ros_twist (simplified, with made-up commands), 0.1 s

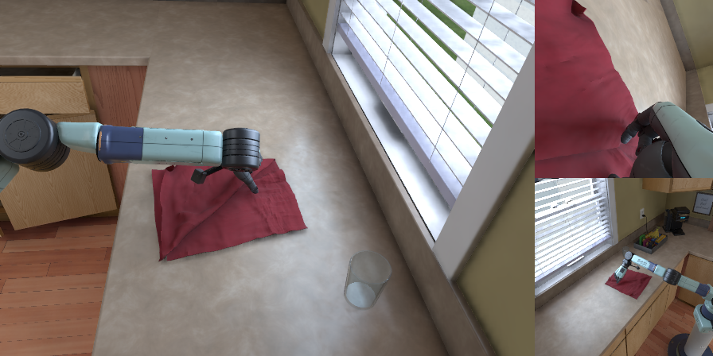R 247 735 928, 14 35 -93, -91 41 2, 26, tips 13 17 124, 15 73 125, 6 44 68, -9 40 60, -21 40 54. Camera 808 187 1614, -51 56 -65, 70 72 7

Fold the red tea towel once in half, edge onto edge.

twist: {linear: {x: 0.000, y: 0.000, z: 0.000}, angular: {x: 0.00, y: 0.00, z: 0.00}}
gripper: {position: 0.023}
thumb: {thumb_x: 0.000, thumb_y: 0.000, thumb_z: 0.000}
index: {index_x: 0.000, index_y: 0.000, index_z: 0.000}
middle: {middle_x: 0.000, middle_y: 0.000, middle_z: 0.012}
ring: {ring_x: 0.000, ring_y: 0.000, ring_z: 0.000}
little: {little_x: 0.000, little_y: 0.000, little_z: 0.000}
